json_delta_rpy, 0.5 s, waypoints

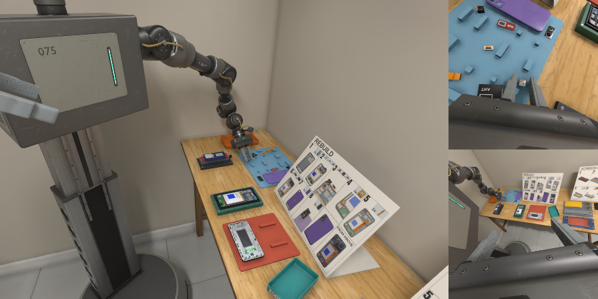R 368 -167 590, 10 81 -57, 99 -14 -3, 110. L 211 667 22, 62 -18 -77, -27 -96 0, 24. Base. Camera 805 -266 719, -54 67 -51, 77 64 2

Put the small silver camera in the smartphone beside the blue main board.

{"right": {"position": {"x": 0.0, "y": -0.6, "z": -0.1}}, "left": {"position": {"x": -0.1, "y": -0.4, "z": 0.2}, "grip": 0.13}}
